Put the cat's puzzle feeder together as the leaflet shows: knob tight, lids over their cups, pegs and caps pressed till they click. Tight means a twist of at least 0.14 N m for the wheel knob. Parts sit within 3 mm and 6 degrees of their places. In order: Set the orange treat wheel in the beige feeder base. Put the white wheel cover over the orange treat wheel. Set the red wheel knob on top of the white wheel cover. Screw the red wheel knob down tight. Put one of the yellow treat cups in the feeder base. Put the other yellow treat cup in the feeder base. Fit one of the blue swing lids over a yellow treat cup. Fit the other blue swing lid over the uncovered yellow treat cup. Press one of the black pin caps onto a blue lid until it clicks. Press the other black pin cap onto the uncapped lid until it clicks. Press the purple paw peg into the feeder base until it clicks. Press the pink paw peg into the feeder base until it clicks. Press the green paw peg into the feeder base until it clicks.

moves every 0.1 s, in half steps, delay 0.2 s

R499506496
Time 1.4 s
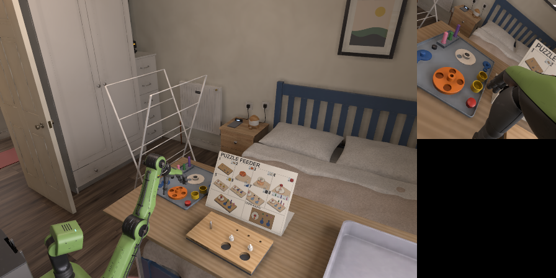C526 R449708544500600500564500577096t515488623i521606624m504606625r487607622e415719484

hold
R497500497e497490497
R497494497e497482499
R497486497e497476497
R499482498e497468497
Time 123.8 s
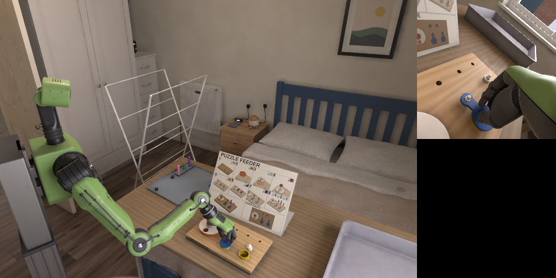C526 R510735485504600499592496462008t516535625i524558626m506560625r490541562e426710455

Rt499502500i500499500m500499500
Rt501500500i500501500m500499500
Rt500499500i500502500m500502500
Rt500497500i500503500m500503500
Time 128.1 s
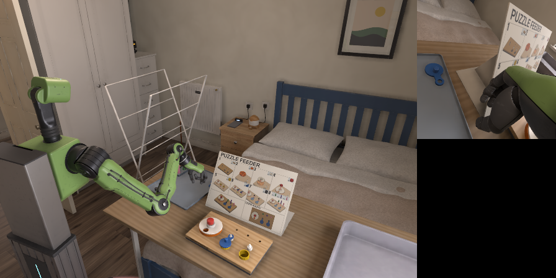C526 R477719571500600502600500501027t515526625i524568626m506568626r490540566e435709508

hold
hold
R500506511500496500500
R502508523502490499500
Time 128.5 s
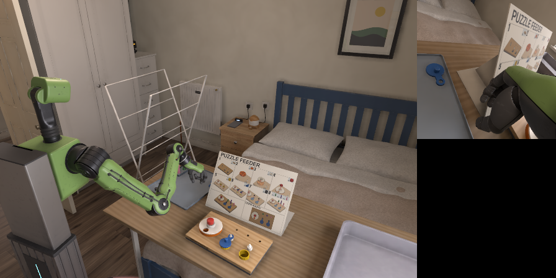C526 R477719571500600502600500500027t515526625i524568626m506568626r490540566e435709508

R504514541502482499500
R507520557502476499500
R513524567500470500500
R517526572497466499500
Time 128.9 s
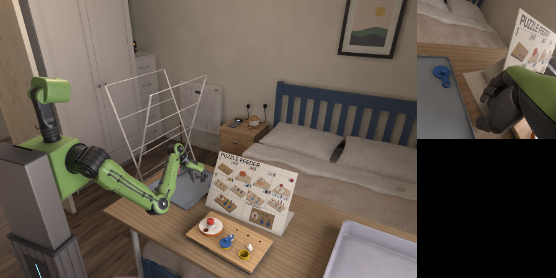C526 R478720576500600503600500508027t515526625i524568626m506568626r490540566e434710511

R526526573496468499500
R536528572497474499500
R553532570501482497500
R564534566504488499500
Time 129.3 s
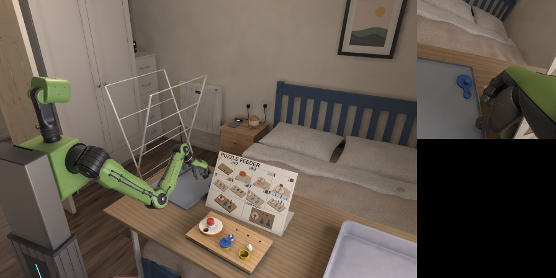C526 R482725591499600500595501531027t515526625i524568626m506568626r490540566e431708521

R568534559502492499500
R563532546502494499500
R539530526504496499500
R516526509
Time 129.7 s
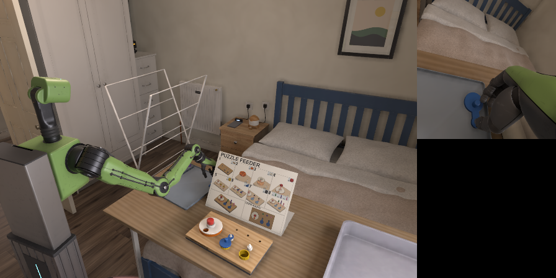C526 R495732606499600500591501542027t515526625i524568626m506568626r490540566e433700534

R504516501
hold
hold
hold
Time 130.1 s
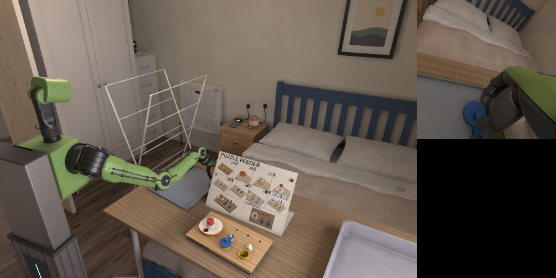C526 R500737609499600502590500543027t515526625i524568626m506568626r490540566e434696538

R501514502
R501526502500498500500
R501530502
R500528500500498500500
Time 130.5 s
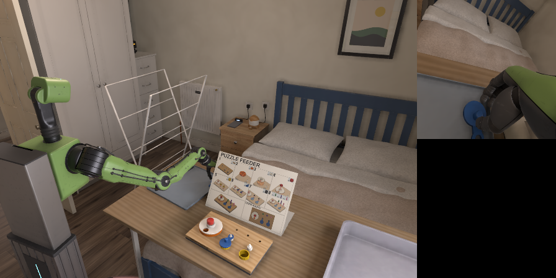C526 R500738609499600502590500543027t515526625i524568626m506568626r490540566e434696538

R500518500
R499508503
hold
Rt500506500i500494500m500495500
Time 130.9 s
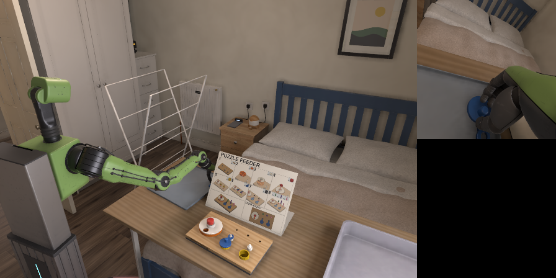C526 R500743609499600502590500545027t515526625i524568626m506568626r490540566e434697538

Rt500507500m500494500
Rt500507500i500493500m500494500
Rt500506499i500493499m500494499
Rt500506500i500493500m500494500
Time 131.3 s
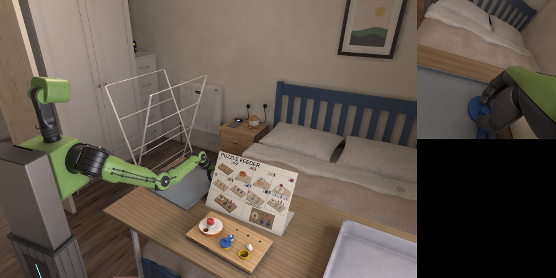C526 R500743609499600502589500545018t515530625i524564626m506564626r490540566e433697538

Rt500503500i500497500m500497500
Rt500505498i499499499m500499499
Rt501509496i499497498m500497497r500500497
hold
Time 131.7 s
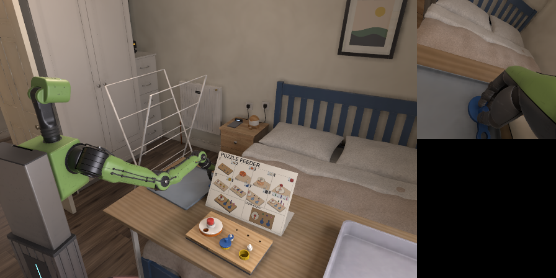C526 R500743609499600502589500545009t515534625i524557626m506559626r490540566e434697538

Rt500509497i499495498m500495498r500500497
Rt500508498i499495499r500500497
hold
Ri499496499r500500497
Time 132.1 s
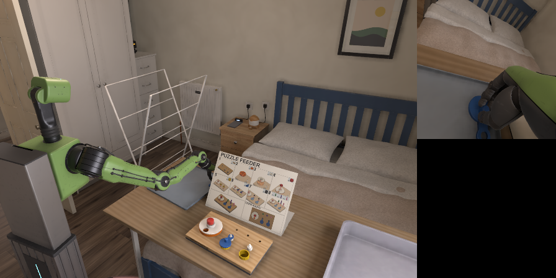C526 R500743609499600502589500545007t516536624i524558625m506560625r490540563e434697538

R500500500
R499490498r500501497
R494476494500502500500
R475462477500508500500
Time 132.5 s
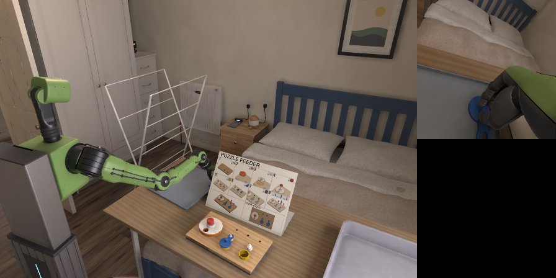C526 R500743609499600502589500545007t515536624i524557625m506559625r490540559e434697538

R454456455500512500500r500501499
R441450440500516500500
R437446435500518500500
R432446435498516501500r500501499
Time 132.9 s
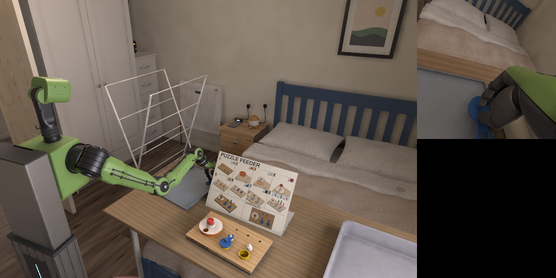C526 R495735603500600502592499540007t515536624i524557625m506559625r490541557e433702531

R432450435499516503500
R436452438499516503500
R444456444499514503500
R458468460499510503500
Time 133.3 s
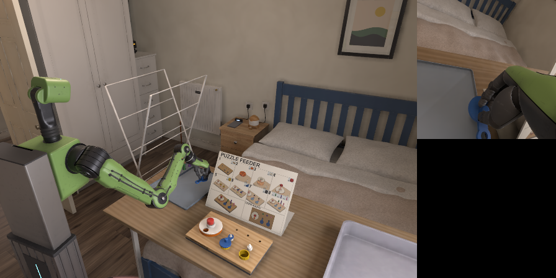C526 R481723588501600502596499528007t515536624i524557625m506559625r490542556e432709518

R475482477499506503500
R488494491
hold
hold
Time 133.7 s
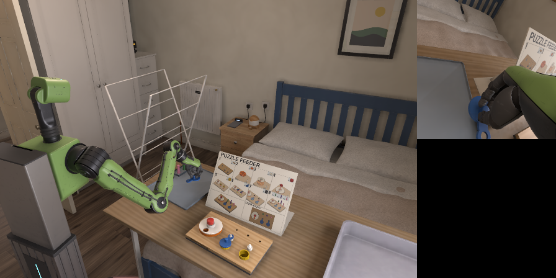C526 R472715579500600502598499520007t515536624i524557625m506559625r490543556e432710513

hold
B500500497
B500500487
B500500471
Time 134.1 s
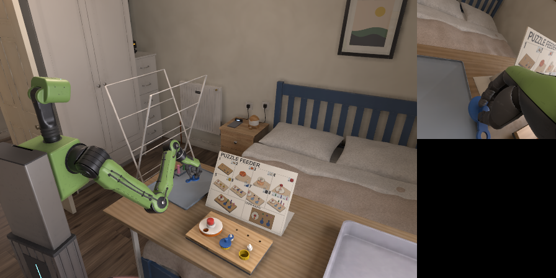C526 R471715579500600502598500520007t515536624i524557625m506559625r490543556e432710513

R501502497500502500500 B500500456
B500500445
R499502498 B500500437
B500500431
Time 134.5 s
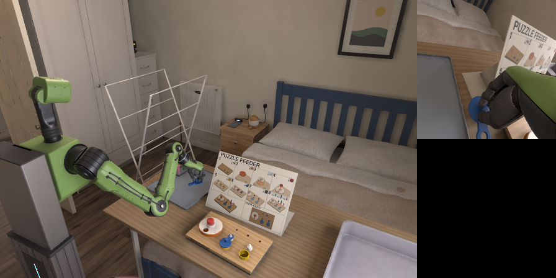C526 R477715567500600502599500511007t515536624i524557625m506559625r490543556e433710506

B500500429
R500502500 B500500430
B500500435
B500500444
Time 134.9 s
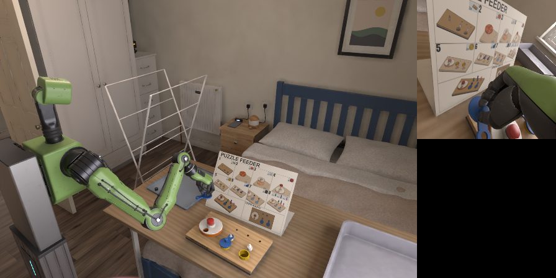C526 R489715536500600502600500490007t515536624i524557625m506559625r490543556e433710485

B500500455
B500500467
R499502503 B500500482
R499502504
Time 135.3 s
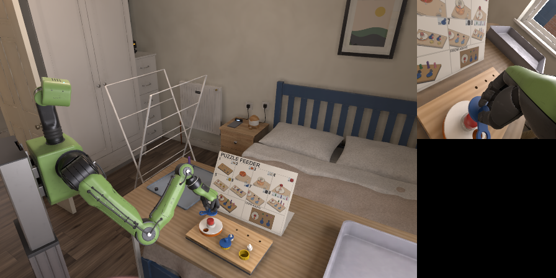C526 R493715508501600502596500473007t515536624i524557625m506559625r490543556e429710468

hold
hold
hold
hold
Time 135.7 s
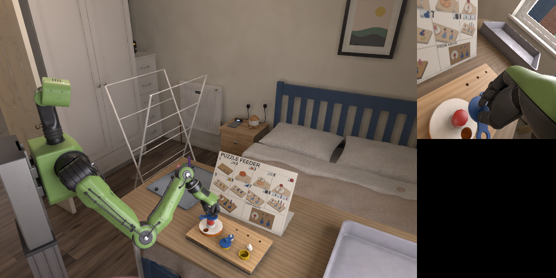C526 R494715503500600502595500470007t515536624i524557625m506559625r490543556e428710465

R511504496
R524508491496502501500
R548514481494504502500
R570518469494506500500
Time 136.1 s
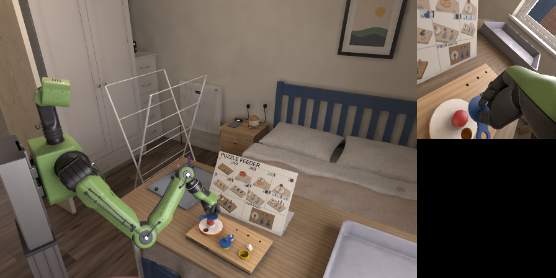C526 R495715503501600501595500470007t515536624i524557625m506559625r490543556e429710465

R584520462494506500500
R591520457494506502500
R594522454496506501500
R592522455499508498500
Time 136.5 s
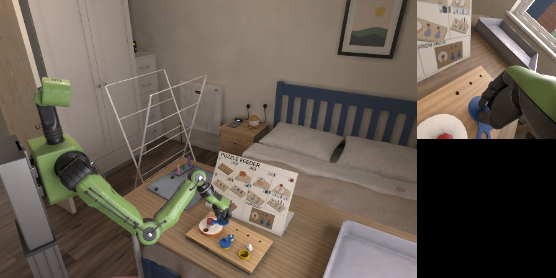C526 R509719497499600497594500466007t515536624i524557625m506559625r490543556e434705465

R593520452503508497500
R592520448504508494500
R585520453506506494500
R573520459508504493500
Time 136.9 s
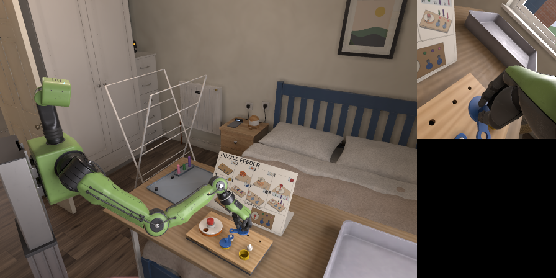C526 R529723487497600496592501461007t515536624i524557625m506559625r490543556e442696468

R544524476
R516526492
R504516499
R500506500499500498500
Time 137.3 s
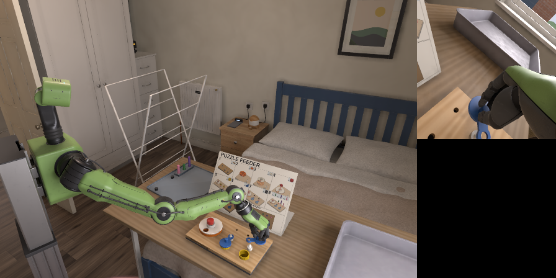C526 R544728479500600501591501458007t515536624i524557625m506559625r490543556e449685471

hold
hold
hold
hold
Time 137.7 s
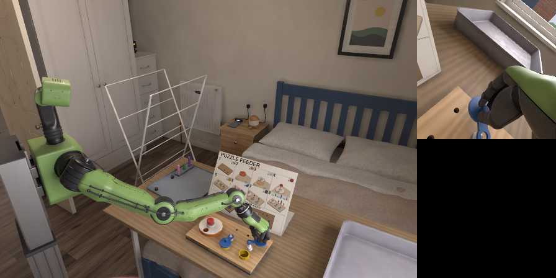C526 R545730479501600502591500459007t515536624i524557625m506559625r490543556e449686471

hold
R502502499
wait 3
R502504499
R502506499499500498500
R500514500
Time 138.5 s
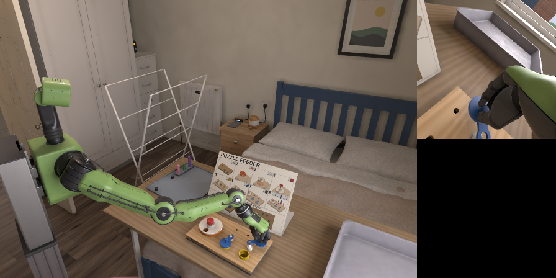C526 R545730479501600502591500459007t515536624i524557625m506559625r490543556e449686471

R500524500499498498500
R501524502
R501518502500498500500
hold
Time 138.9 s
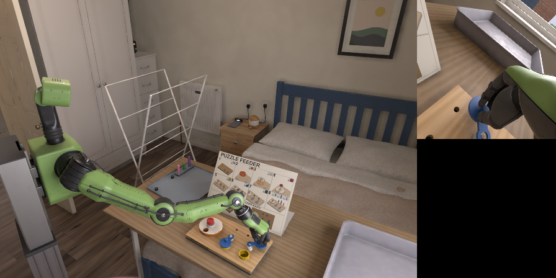C526 R545732478502600501591498459007t515536624i524557625m506559625r490543556e448687471

R501504502
hold
hold
Rt500507498m499497499r500501500
R502502499t500506499i499497499
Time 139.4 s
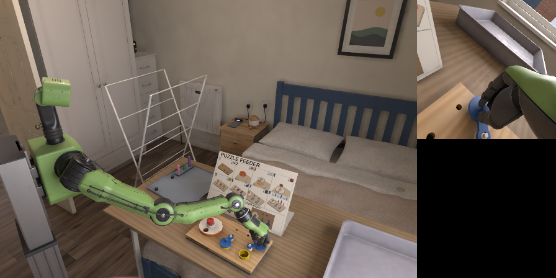C526 R545734478502600501592498460007t515536624i524557625m506559625r490543556e448687471

R501500497500502500500t500505499r500500501
R500500494500504500500t500504499i500498499m500498499r500499502
R499500490500504500500r500498503
R498500488500504500500t500504499r500499503
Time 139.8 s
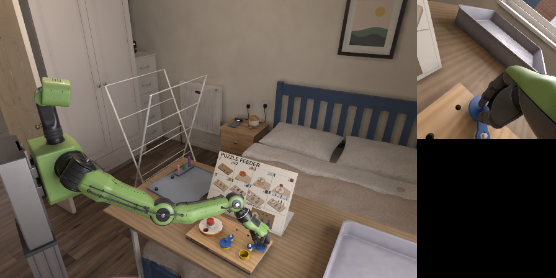C526 R545734478502600502591498459008t515535625i524557625m505559625r490543557e448687471

R498500488500506500500t499503499
R498500488500506500500m501499500r500500502
R496500489500506500500i499498500
R496502489500506500500
